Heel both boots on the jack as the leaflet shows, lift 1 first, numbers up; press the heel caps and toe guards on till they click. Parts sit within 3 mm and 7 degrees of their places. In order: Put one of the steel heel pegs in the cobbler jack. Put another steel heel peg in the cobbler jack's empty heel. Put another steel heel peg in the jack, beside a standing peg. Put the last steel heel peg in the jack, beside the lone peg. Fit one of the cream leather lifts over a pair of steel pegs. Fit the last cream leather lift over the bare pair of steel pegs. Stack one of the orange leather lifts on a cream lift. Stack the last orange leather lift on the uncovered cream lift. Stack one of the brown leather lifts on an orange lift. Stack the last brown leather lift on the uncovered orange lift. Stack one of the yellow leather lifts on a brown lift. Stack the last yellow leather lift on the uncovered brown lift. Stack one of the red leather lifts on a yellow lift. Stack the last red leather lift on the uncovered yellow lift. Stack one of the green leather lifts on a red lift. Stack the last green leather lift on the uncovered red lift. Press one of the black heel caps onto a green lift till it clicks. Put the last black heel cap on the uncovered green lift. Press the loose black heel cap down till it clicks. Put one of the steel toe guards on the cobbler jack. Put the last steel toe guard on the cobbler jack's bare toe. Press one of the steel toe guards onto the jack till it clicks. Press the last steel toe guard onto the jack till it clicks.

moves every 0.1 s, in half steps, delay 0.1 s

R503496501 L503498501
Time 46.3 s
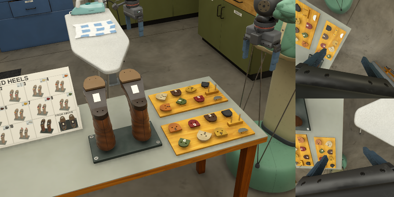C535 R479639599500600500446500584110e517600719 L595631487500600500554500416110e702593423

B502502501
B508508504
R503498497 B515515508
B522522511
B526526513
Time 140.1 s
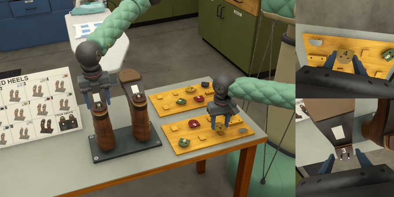C535 R446661479500600501596500527066e505586591 L566708494500600500401500487049e672634427

R522440537500508500500 L418368496500586500500
R533466562500512500500 L416372496499590498500
R540486586500518500500 L412372498500592500500
R543492606499522498500 L411368496500594500500
R541496613499522498500 L415374495500592500500
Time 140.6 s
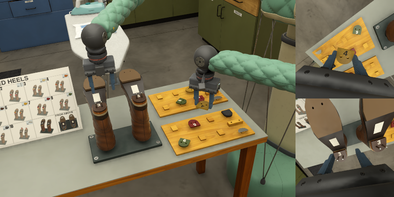C535 R452650491499600500598501518066e500583609 L546675492500600500418500557049e650612422

R536498623501522497500 L414374493500594500500
R535498626502524499500 L413382493501594502500
R533500622502524499500 L415404495501592502500
R535500619501522497500 L416434492501592502500
R538498618499522498500 L414462491500594500500
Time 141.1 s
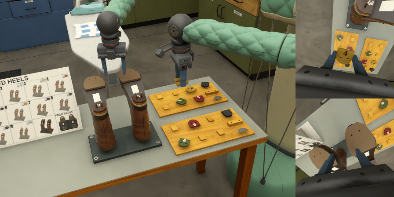C535 R460650521499600500600501498066e499583642 L523646491500600500487500599049e630590423

R548498608499522498500 L416488492500592500500
R556496601502524499500 L414494493501594502500
R567498591502522499500 L416498492499594503500
R576498581502522499500 L418498491499592503500
R585498571499522498500 L425498493501584502500
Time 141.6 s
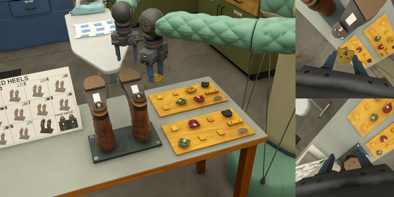C535 R473650549499600500597501478066e505581671 L499642489501600500566499575049e614580433

R593498562499522498500e523492558 L438498495501570502500
R603506556502524499500e521492552 L458498496501548502500
R611520547502524499500 L480496497499526503500
R621546539501522497500
R622568532499522498500
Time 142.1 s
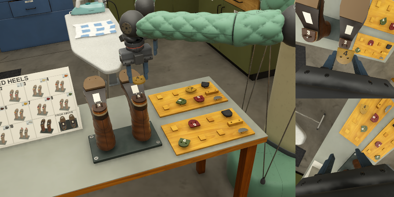C535 R497652565499600500591501458066e513579689 L485642488500600500595500531049e604577442

R626590531500522500500 L504500501500500500500
R624602532500522500500
R621606535500522500500
R615608541499522498500e519544506
R600604542500522500500
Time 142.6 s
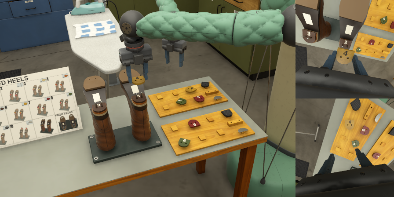C535 R528676574500600500580500440066e519589696 L485642488500600500596500530049e604577442

R585602541500522500500
R560592531500520500500
R535580521500518500500 L502496499
R516556509500512500500
R505530502500506500500
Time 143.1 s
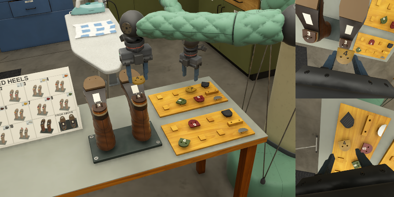C535 R547701583500600500568500427066e524599697 L485642488500600500595500530049e604577442

R502510499 L504496499500502500500
hold
L504496501
hold
hold
hold
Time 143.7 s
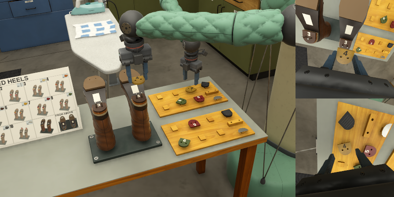C535 R547706584500600500566500425066e525602697 L485642488500600500596500529049e603577442

hold
L504496499
R503496497
hold
L504496499
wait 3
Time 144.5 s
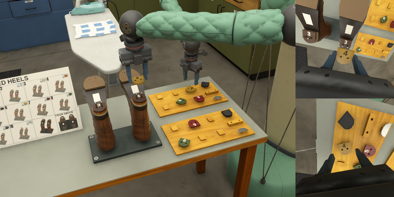C535 R547706583500600500566500425066e525602697 L485642488500600500596500529049e604577442

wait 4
R502500499 L503500501
R502506499 L503506503
R503516501 L501522508
R503526501 L500536513
R503536501e496514484 L500548513
R503540501 L502548506
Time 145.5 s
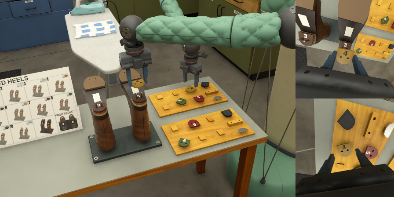C535 R547710583500600500566500425066e525603696 L484648490500600500596500529049e603579444

R504534499 L503540501
R502526499 L504526499
R504514499 L504516501
L504512501
R503498501 L503506501500502500500
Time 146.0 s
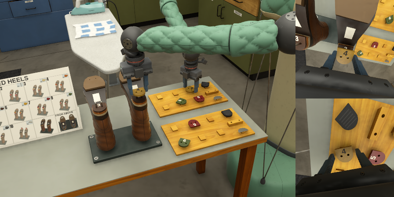C535 R547718583500600500566500425066e525607694 L484657491500600500596500529049e603584445

L503504501
hold
hold
R502498499500500500473 L504496499
hold
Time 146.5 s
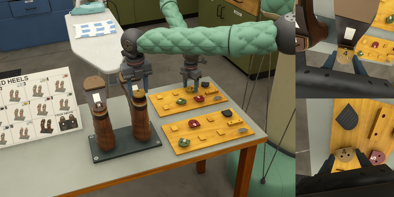C535 R547718583500600500566500425066e525607694 L484658491500600500596500528049e602585446

hold
hold
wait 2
R502490499 L504504501
R502480499 L504512499
R496458495 L504518499
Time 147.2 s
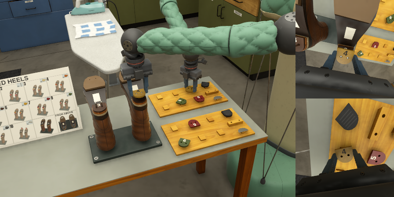C535 R547717583500600500566500425049e525607694 L484658491500600500596500528049e602585446

R487436488500496500500 L502514499500500500514
R467412474500490500500 L503508501
R445396460500484500500e470458483
R424388453500480500500e466452476
R409388448502476499500 L503494497
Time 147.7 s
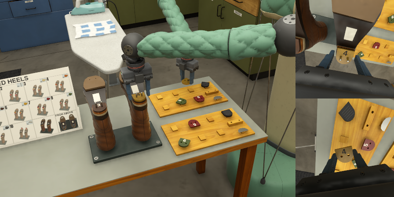C535 R540700578500600500570500429049e522599694 L484662491501600500596500528063e602587447

R401390451502476499500 L504486499
R395386451500474500500 L506472500
R392386454501474502500 L512446498
R394388455501474502500e469462460 L526426495
R399388451500476500500e467462455 L557432486
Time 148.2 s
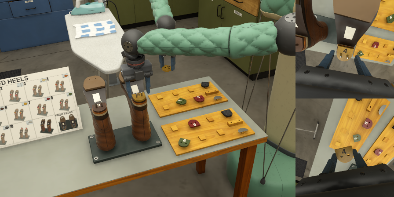C535 R514672566500600500584500447049e514588689 L485657490500600500596500528063e603584445

R403388448500476500500 L585452478
R406398440501476502500 L608488476
R413414436501476502500 L617522481
R417440430500476500500 L618560498502498499500
R422466426498474501500 L613584519
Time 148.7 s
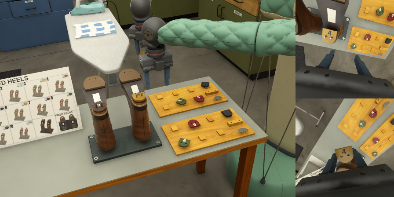C535 R488646552500600500594500466049e507579676 L506649486500600499596500528063e619581428

R431486421499474503500 L605600543
R435494415499476503500 L597604563
R443498408501476502500e476508381 L589606581
R449498399501476502500e480508375 L583608589
R456498397499476503500e485504376 L563604575
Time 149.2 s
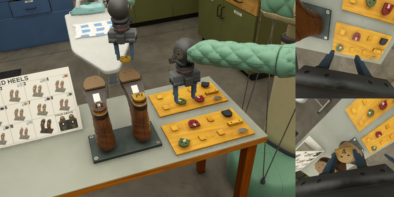C535 R469642530501600500599499489049e500580653 L532675498500600500596500529063e632596424

R458498390499474503500 L550606563
R457498392499476503500 L527594535
R456496390499476503500 L515584518
R454498397499476503500 L506558504
R451498401499474503500 L504534501
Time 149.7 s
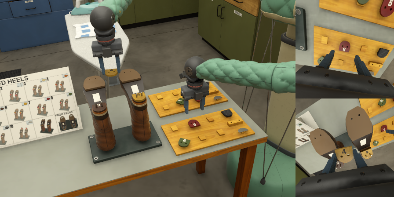C535 R457641503501600500599499510049e498579623 L542701511500600500596500529063e633611431

R453498417501478502500 L502510499
R462498437501482502500 L502500499
R475496460499488503500
R489498481
hold
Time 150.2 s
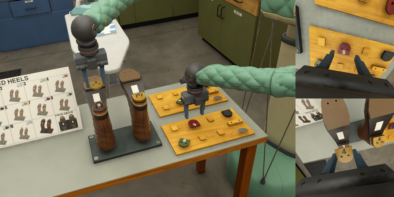C535 R445641483501600500596499528049e501577599 L542706511500600500596500529063e633613432

R502498499
hold
hold
hold
hold
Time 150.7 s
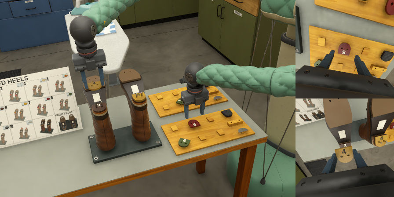C535 R445642482500600500596500529049e501577597 L542706511500600500596500529063e633613432

hold
hold
R504496501
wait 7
R506500498 L503500501
R506506494500502500500 L502504499
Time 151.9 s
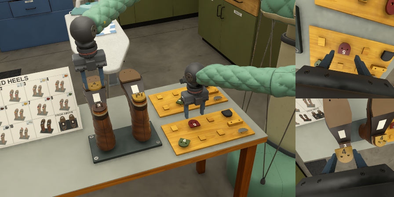C535 R445642482500600500596500529049e501577597 L542706511500600500596500529063e633613432

R509522488500504500500 L502516499
R509536484500506500500 L502526499
R510546486 L503536501
R507544489501502502500 L503538501
R505538496 L503534501
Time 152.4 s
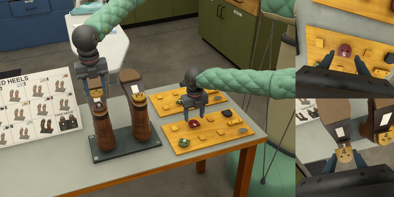C535 R446649479500600500597500526049e503581594 L542711511500600500596500529063e633616434

R504528501 L503526501
R503516501 L502514499
R503510501
R504506501
R504502499
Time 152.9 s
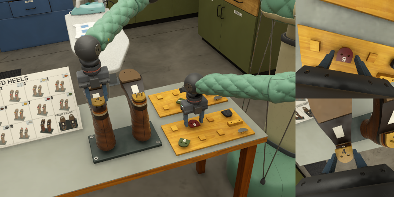C535 R446657479500600500597500525049e504584592 L542718511500600500596500529063e633619436

hold
hold
hold
L503498501500500500473
hold
R504496501
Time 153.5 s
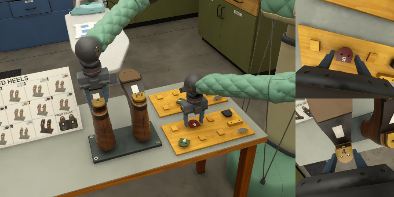C535 R446658479500600500597500525049e504584592 L542718511500600500596500529063e633619436

hold
hold
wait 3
R503504501
R503512501
R504518501
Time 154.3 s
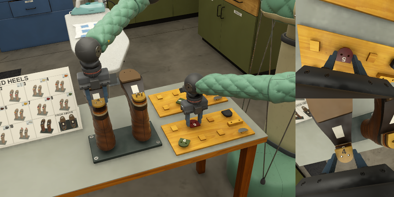C535 R446659479500600500597500525049e504585592 L542718511500600500596500529047e633619436

R504516501500500500514
hold
hold
hold
hold
hold
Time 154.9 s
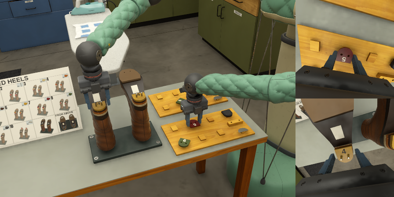C535 R446662479500600500597500525063e505586591 L542718511500600500596500529047e633619436

L504496499
R504484499 L504488499
R504470501 L501472497500498500500
R509446507 L495440493500488500500
R518436519 L486408486500472500500
R532448542 L474382469500446500500
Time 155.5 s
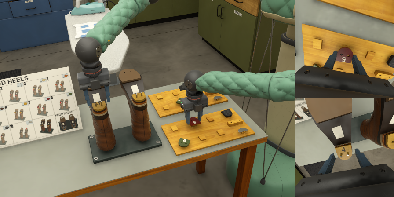C535 R447657479500600500597500525063e504584593 L541712510500600500595500532047e634616434

R547472564 L462372454500424500500
R555490588 L456366437500410500500
R556496601 L457370428499406498500
R552498613 L456368425500404500500
R552500620 L454366427498402501500
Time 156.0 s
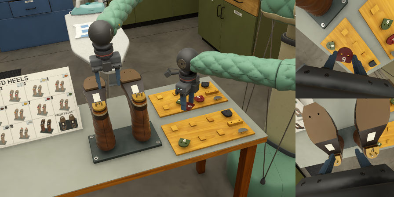C535 R457650497499600500597501525063e499582618 L532681498500600500555500583047e635607427

R551498618499498498500 L455372440498404501500
R553498617 L451374452500404500500
R557498611 L444390469500404500500
R563498605 L439410484499402498500
R569498590 L435448502499404498500
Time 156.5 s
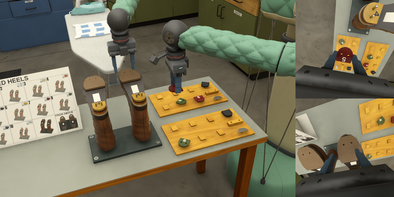C535 R470650527499600499597501526063e500582651 L518648483500600500470499595047e631598425

R579498582502498499500 L431476514498404501500
R590498567 L427496527498404501500
R597498556 L425498534498404501500
R607506542501500497500 L426498535499404503500
R614518533e511510524 L427496533499404503500
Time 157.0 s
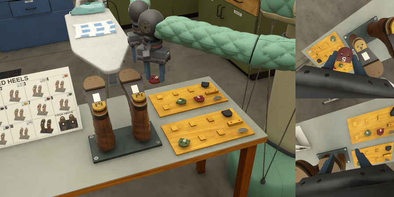C535 R491650547499600500596501527063e506580672 L499642488501600500408501540047e616599439

R621544522e509524507 L440498522499418503500
R626568514e508536497 L452498513500432500500
R631588508500498500500 L472498506500458500500
R634602507 L488498502499478503500
R632606512 L498498501499494503500
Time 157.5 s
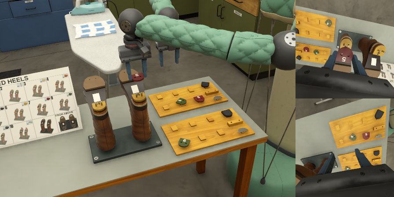C535 R521664553499600500596501527063e509587676 L484641493501600501404501474047e604600452

R625604516 L502496499
R613606523
R592602526499498498500
R565594521e517548489
R539582514
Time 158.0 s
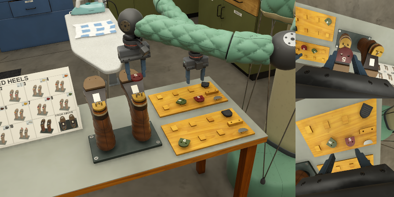C535 R551692558500600500596500528063e514605673 L483641493500600500404500471047e603600453

R519556506
R507528502
R504510501
hold
hold
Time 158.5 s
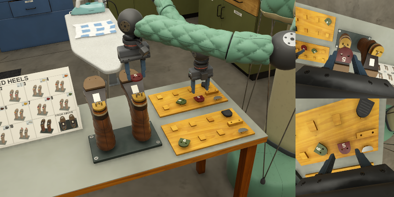C535 R556706560500600500596500529063e517611672 L483642493500600500404500471047e603600453

hold
hold
hold
R500498500
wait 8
R502500499 L506500498
R502504499 L507508495
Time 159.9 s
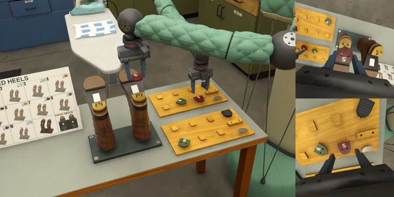C535 R556706560500600500596500529063e516611672 L483642493500600500404500471047e603600453

R503514501 L507522489
R503526501 L507536485
R503536501 L506546487
R503538501 L506548494
R503534501501500502500 L504538499
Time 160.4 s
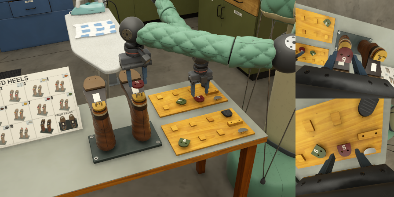C535 R556711560500600500596500529063e517613672 L484649491500600500404500471047e605603452

R503526501 L504528501
R504514499 L504518501
R502504499 L504512499
L502506499
R502498499 L503502501
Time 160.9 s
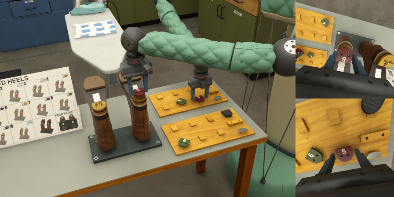C535 R556718560500600500596500529063e519616670 L484657490500600500404500471047e606607453

hold
R502498499500500500473
L504496499
hold
hold
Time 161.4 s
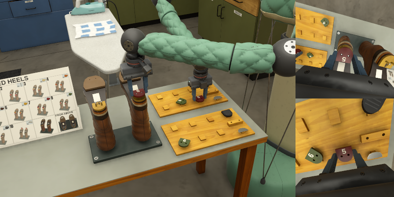C535 R556718560500600500596500529047e519616670 L484658490500600500404500471047e606607453

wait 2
R504492501 L503506501
R502482499 L503512501
R495458498 L503512501
R484434491e482466498 L503502501500502500514
R463412481e475452494 L504498501
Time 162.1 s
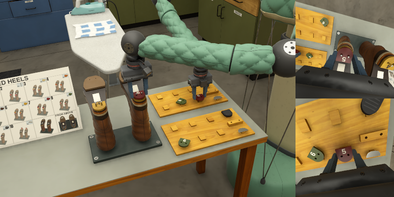C535 R555714560500600500596500529046e518614671 L484660490500600500404500471047e606608454

R437396474
R416392469
R399386467 L502494499
R391388469 L504476499
R389388474 L510456498
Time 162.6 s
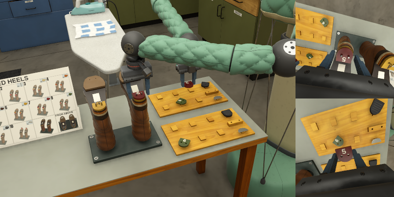C535 R537689553500600500596500529046e512600672 L484660490500600500404500472061e606608454

R389388474 L532446495501506502500
R388388473e477446483 L560452489500514500500
R393388469e475448473 L592470477500520500500
R397390463 L614488474500526500500
R400396453 L631508469502530499500
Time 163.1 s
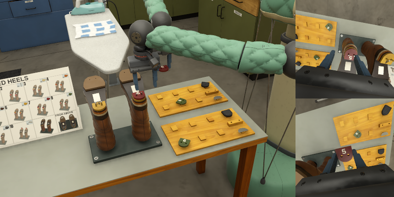C535 R508661546500600500596500529046e506585671 L494650488500600500402500480061e614606444

R406414447 L628524473502530499500
R412442440 L615558476501530497500
R415466435 L597592480499530498500
R420486427 L564616488499530498500
R425494417 L532626495502530499500
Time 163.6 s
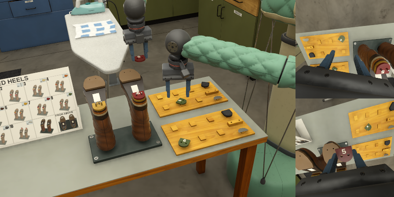C535 R483642532500600500596500529046e501579658 L524661482500600500400500506061e639613428

R432498407e485504382 L513628500502532499500
R440500405 L506624500500530500500
R443496401 L504616501500528500500
R444496399 L504606501500526500500
R442496400 L504574499499518503500
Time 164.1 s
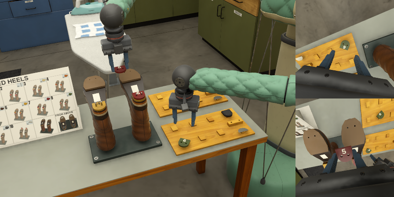C535 R465642508501600500596499529046e498579631 L527694481501600500406500533061e644623432

R439498403 L504544501499510503500
R440498417 L504514501
R446498432 L503502501500502500500
R459498451
R476498470
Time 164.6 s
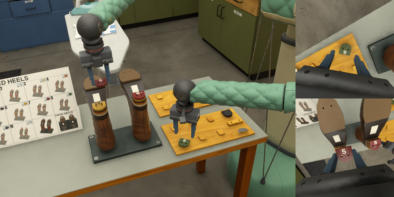C535 R449641486501600500596499529046e500578603 L528706481500600500409500542061e644627434

R490500489
hold
hold
hold
R504496499
